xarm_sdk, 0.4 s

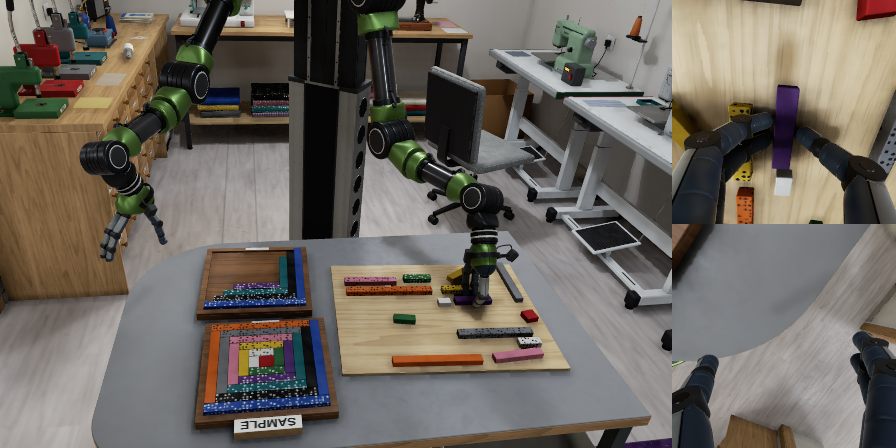R 685 -98 97, 20 2 -98, 96 -22 19, 126, tips 0 -75 146, 12 74 147, -12 74 147. L 379 651 29, 1 0 -100, 86 52 1, 24, tips 0 21 145, 12 -20 147, -12 -20 147. Base. Camera 1437 773 828, -77 -36 -52, -45 89 4
right.set_servo_cartesian([684.7, -98.3, 96.8, 168.8, -3.8, 77.8])
right.set_gripper_position(850)
right.move_thumb(0.0, -74.9, 145.6)
right.move_index(11.5, 73.6, 146.7)
right.move_middle(-11.5, 73.6, 146.7)
left.set_servo_cartesian([378.5, 651.3, 28.6, 179.6, 0.1, 121.0])
left.set_gripper_position(161)
left.move_thumb(0.0, 21.0, 145.2)
left.move_index(11.5, -20.0, 146.6)
left.move_middle(-11.5, -20.0, 146.5)
base.move(0.0, 0.0, 0.0)

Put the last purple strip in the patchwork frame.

right.set_servo_cartesian([684.7, -98.4, 97.0, 168.8, -3.9, 77.8])
left.set_servo_cartesian([378.3, 651.4, 27.7, 179.5, 0.1, 121.0])
left.set_gripper_position(108)
left.move_thumb(0.0, 17.0, 145.2)
left.move_index(11.5, -15.0, 146.6)
left.move_middle(-11.5, -15.0, 146.5)
base.move(0.1, 0.0, 0.0)
